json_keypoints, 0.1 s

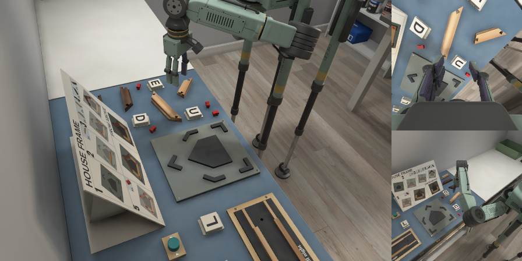R 579 147 160, -1 0 -100, -85 -53 1, 55. Base. Camera 895 918 755, -32 -62 -72, -91 42 4
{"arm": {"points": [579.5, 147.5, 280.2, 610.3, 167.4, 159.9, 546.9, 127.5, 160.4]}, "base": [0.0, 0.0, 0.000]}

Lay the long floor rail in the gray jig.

{"arm": {"points": [599.7, 135.9, 264.6, 629.5, 148.2, 144.6, 570.4, 123.1, 144.5]}, "base": [-0.3, 0.2, 0.000]}
